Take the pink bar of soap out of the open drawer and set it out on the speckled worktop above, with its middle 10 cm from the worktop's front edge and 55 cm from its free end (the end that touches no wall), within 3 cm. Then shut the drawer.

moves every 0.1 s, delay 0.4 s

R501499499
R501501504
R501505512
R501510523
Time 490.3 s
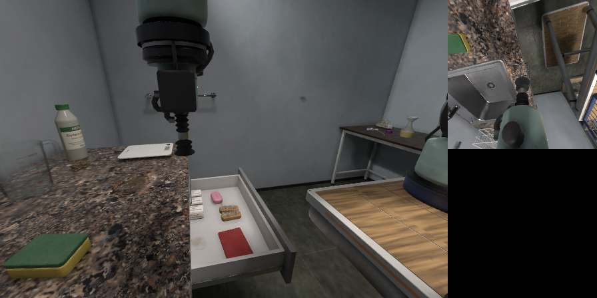C520 R486519303500600500598500519040e568426320

R501515533
R501519541
R501521546501500501500
R501522548
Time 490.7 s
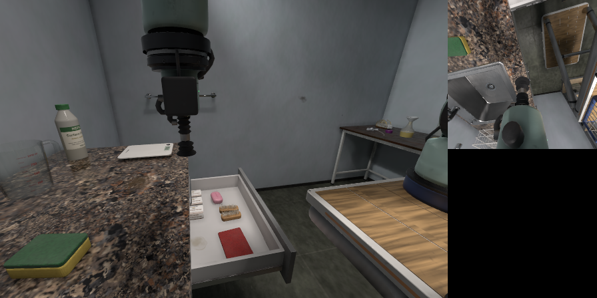C520 R486521307500600500598500519040e568426321

R501523548501500501500
R502523548
R501523547501500501500
R501523547
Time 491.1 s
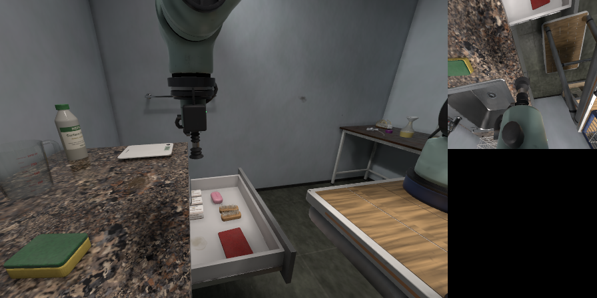C520 R487530326500600501598500519040e566428327

R501523547501500501500
R501523547
R502524547501500501500
R501525547
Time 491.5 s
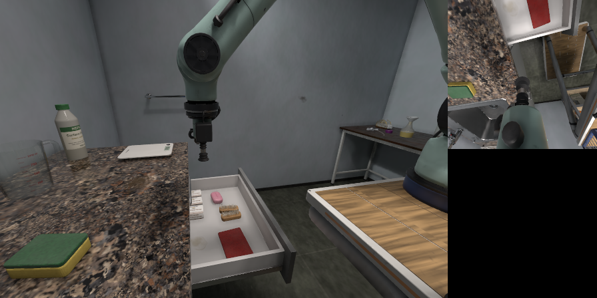C520 R487540347499600502598501519040e561431335

R501524546501500501500
R501525546501500501500
R501526546501500502500
R501526546
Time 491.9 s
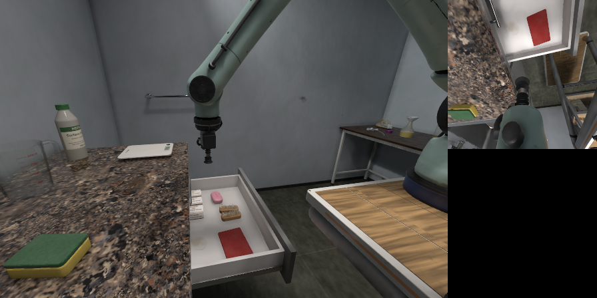C520 R488552369498600503598502519040e555437345

R501526545
R501527545501500501500
R501527544
R501528544501500501500
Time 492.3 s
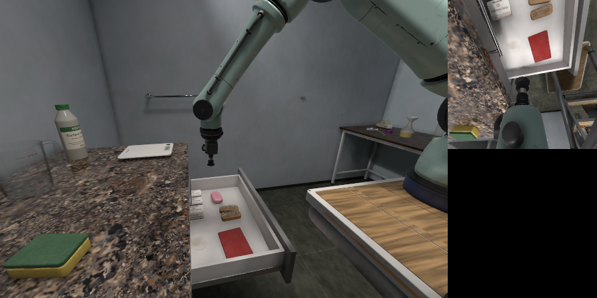C520 R488563389496600503598503519040e550445357

R501529543
R501530542501500502500
R501530542
R502531542501500501500
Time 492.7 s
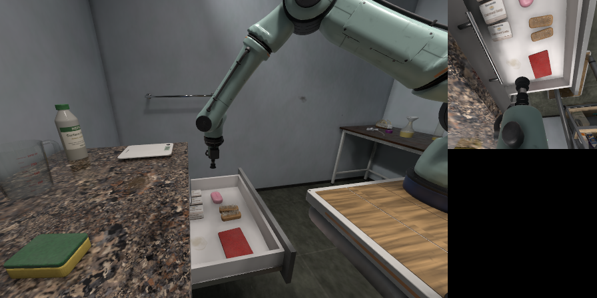C520 R488576410496600504598504519040e546457370

R501533541
R501535538
R501537536
R501539533
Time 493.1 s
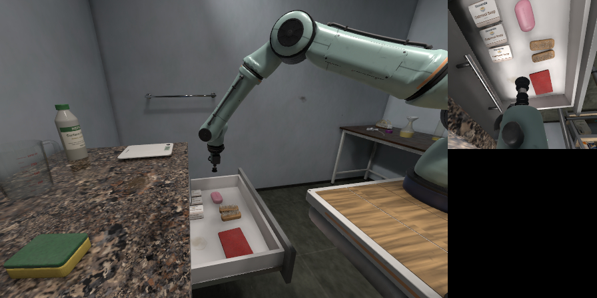C520 R489590429494600505598505519040e544472383

R501541530
R501538523
R501534515
R501526508
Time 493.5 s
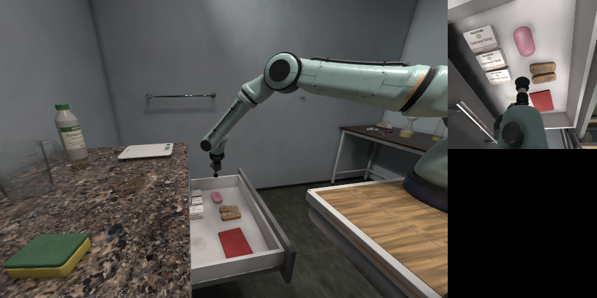C520 R489607446494600505598505519040e545492395

R501518503
R500509500
R500503499
hold
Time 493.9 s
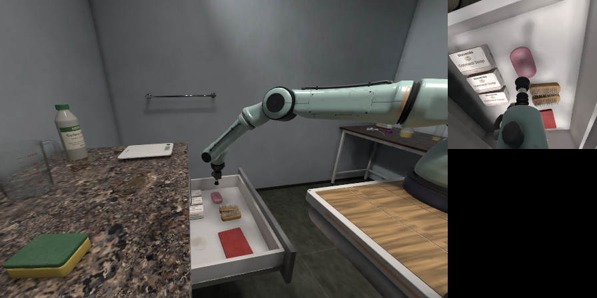C520 R490623455494600505598505519040e547515400

hold
hold
hold
hold
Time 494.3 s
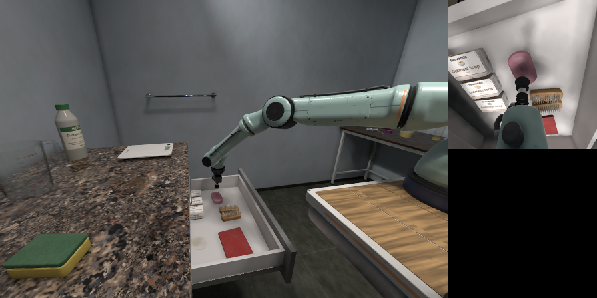C520 R490627456494600505598505519040e547521400

R500497499
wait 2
R501499499500500500460
R500504498
R499509497
R499515496
R499518496
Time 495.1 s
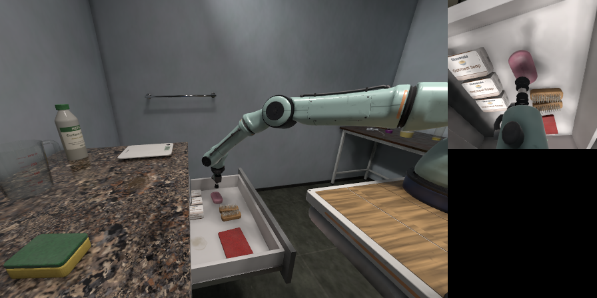C520 R489627456494600505598505519040e547521399

R499517497
R500514499
R501510500
R501506499
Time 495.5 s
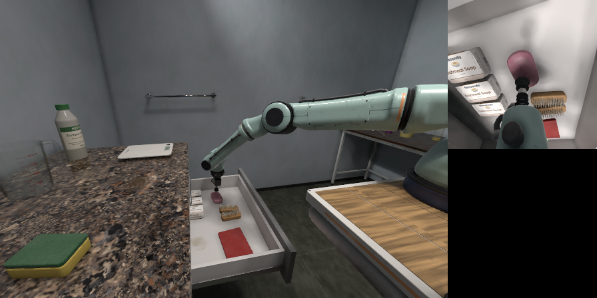C520 R489632454494600505598505519000e547526398

R501502499
hold
hold
R500500500
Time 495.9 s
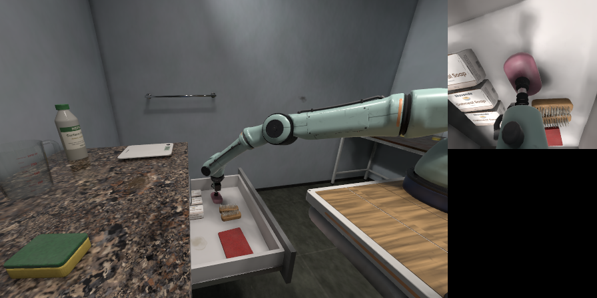C520 R489638454494600505598505519000e547535397

hold
hold
R500493499
R500484499
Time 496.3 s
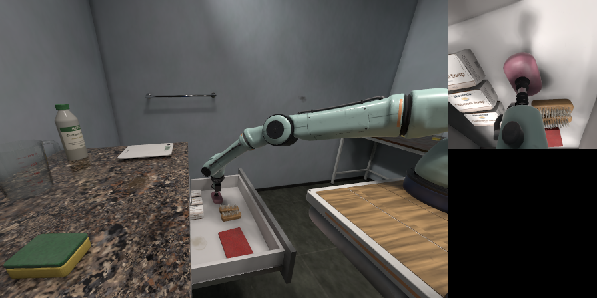C520 R489639454494600505598505519000e547536396

R500472499e498461509
R501463497
R502454491
R503449484
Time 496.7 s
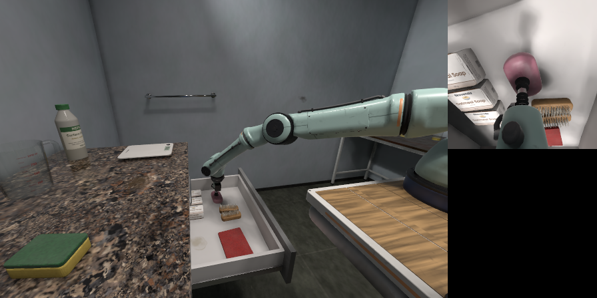C520 R489637454494600505598505519000e547535397

R505449477
R507453471
R507455467
R507456465499500499500
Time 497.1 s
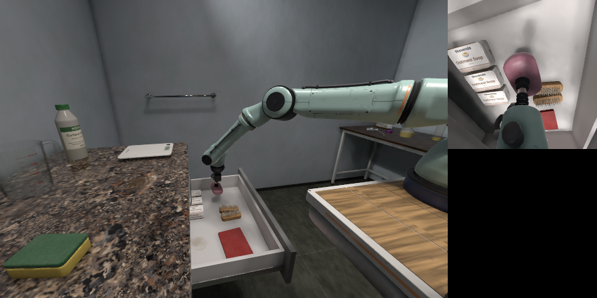C520 R489620451493600506598506519000e546514399

R507457465499500498500
R506457464499500498500
R503458462498500498500
R501459461
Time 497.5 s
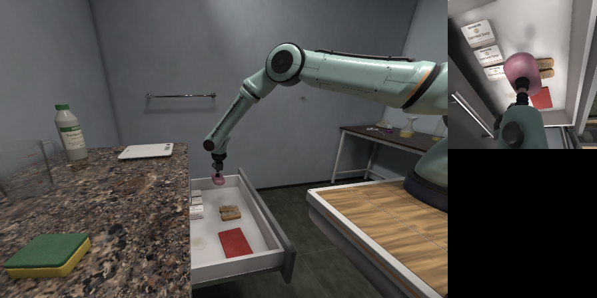C520 R492600438493600506598506519000e545487393

R498461460
R495462458499500498500
R492465457
R488468456499500499500
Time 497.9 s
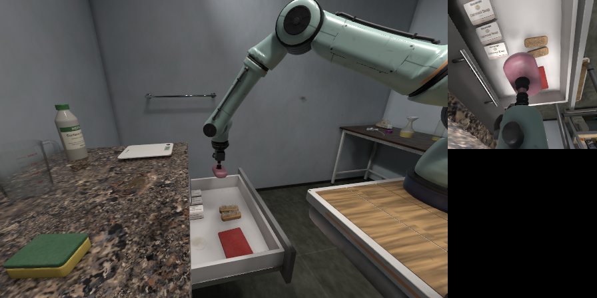C520 R494582423495600504598504518000e547466382

R483473455499500499500
R479476454499500498500e499491478
R474481455
R471486456499499499500
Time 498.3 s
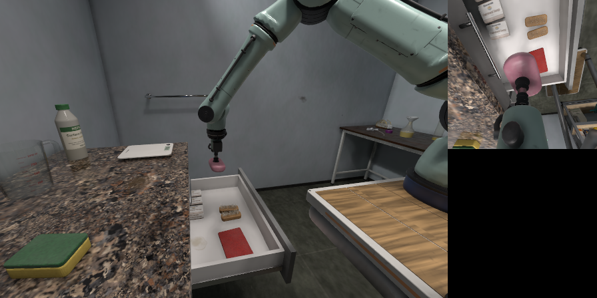C520 R491566404497600503598502518000e549452369

R467491457
R464495459499500500500
R463497459
R463498459
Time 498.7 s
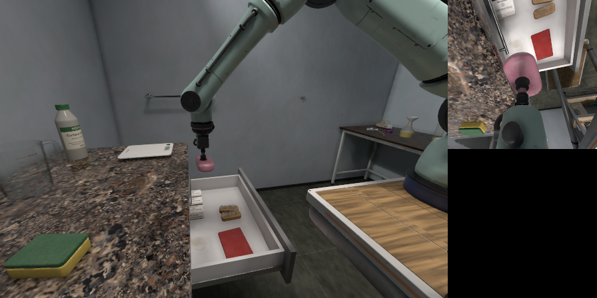C520 R480557385499600502598501518000e549447359

R463499459500500500500
R465502461
R471510468
R478519475
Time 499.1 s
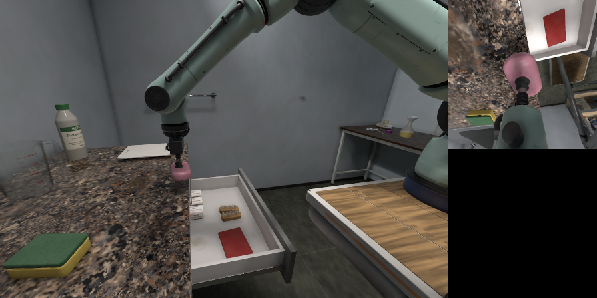C520 R464555367500600500598500519000e542453350

R486521485
R494519493
R499515497
R500509498
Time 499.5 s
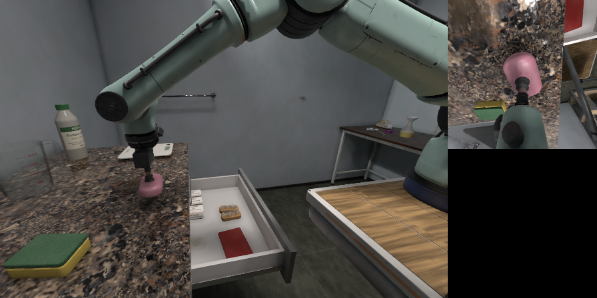C520 R449558352500600500598500518000e534465342

R500504499
hold
R501499500
hold
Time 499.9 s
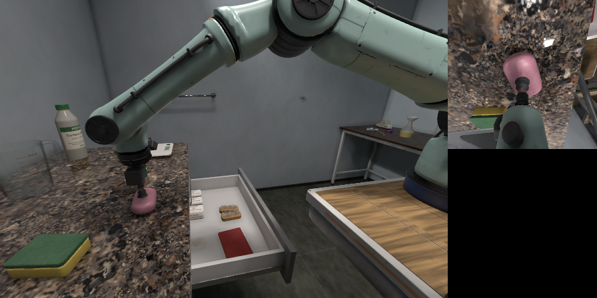C520 R446566349500600500598500518000e530473339

hold
hold
R501499500
R501500500
hold
hold
R501500500500500500530
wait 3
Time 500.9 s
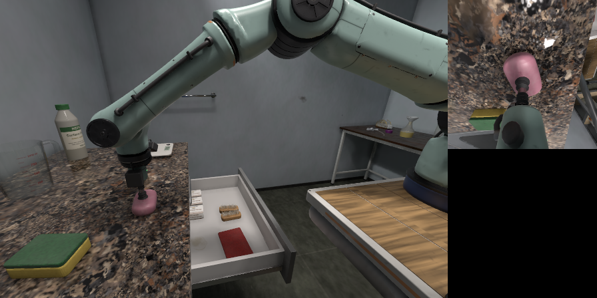C520 R446567349500600500598500518000e529474339

hold
hold
hold
hold
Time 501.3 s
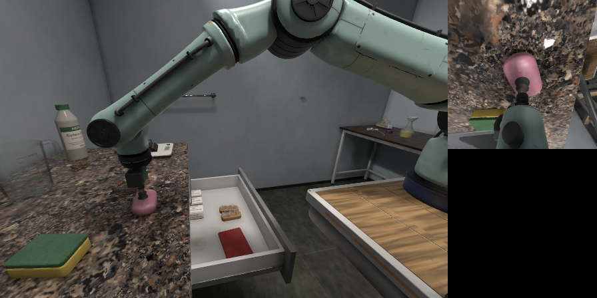C520 R446567349500600500598500518040e529474339

R501490499
R502480500
R505468504
R510463510
R520474522500500502500
R530492534501500504500
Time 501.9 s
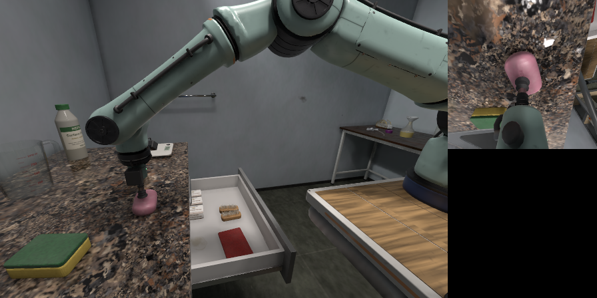C520 R446565349500600500598500518040e530473339

R534506540502500508500
R534513540502500513500
R534515539502501516500
R533515538503502518500
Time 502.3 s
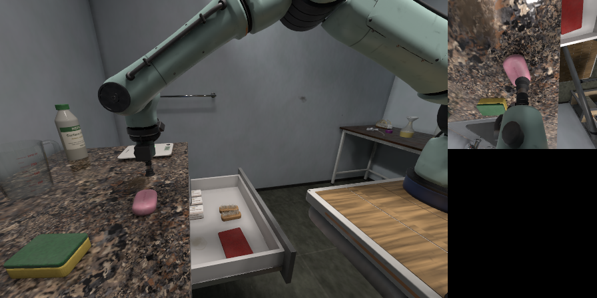C520 R453553357497600500598503518040e535462342

R533515536503502519500
R534515536502502519500
R535516536501502519500
R536517537500502519500
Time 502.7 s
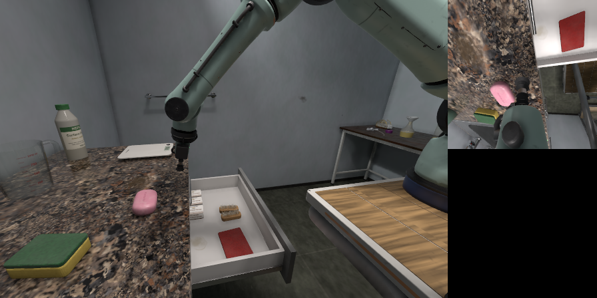C520 R468559374477597504596522518040e544449348

R537518536499502519500e515506551
R538518535499501519500
R538517532498500519500
R540518532497500519500
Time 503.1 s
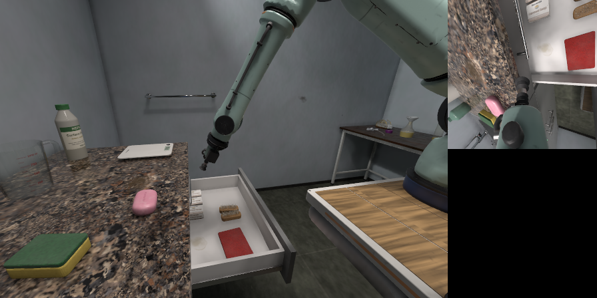C520 R483567390451587508587547516040e550445357

R541518531495500519500e531529566
R542518529495499519500
R543519526495497518500
R544520525494496518500
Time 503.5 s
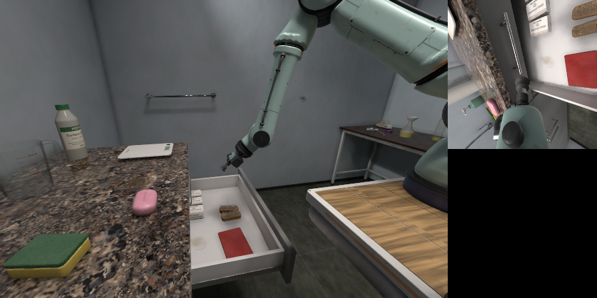C520 R500575405429570507571570514040e559450382

R544520523494496518500e549546551
R545520521494495518500e549548543
R544521520495494518500e549550536
R543524519495494517500
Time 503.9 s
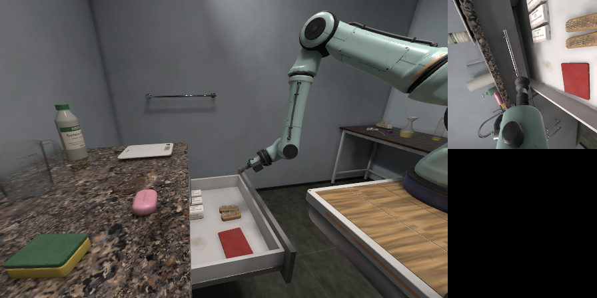C520 R519584417413549501549587509040e575464409

R541528516495494516500
R539532513496494515500
R531539507497494512500
R520546501498496509500
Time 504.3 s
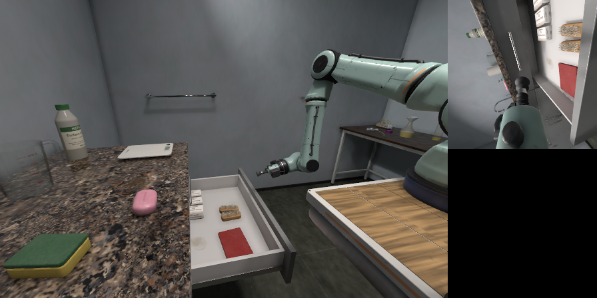C520 R538594427403523491523597504040e597484428

R501546494499498505500
R485542488
R474528487
R470513490e479514494
